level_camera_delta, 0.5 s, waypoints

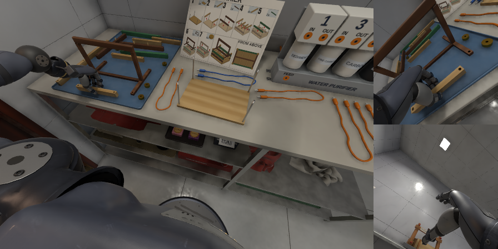R 137 -264 269, 23 2 97, -5 -100 3, 96, tips 15 -12 123, 21 106 124, 4 106 125, -13 107 122, -28 104 102. L -393 429 487, 0 100 0, -36 0 -93, 13, tips 15 -32 125, 21 -60 126, 4 -59 125, -13 -56 121, -28 -56 109. Base. Head 25 55. Camera 459, 0 82 57, 100 0 0

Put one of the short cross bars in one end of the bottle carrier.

R501500499i500500500r500500500 L666398479500549499487t500493498i500504499m500501500r501502500l500500500 E501499
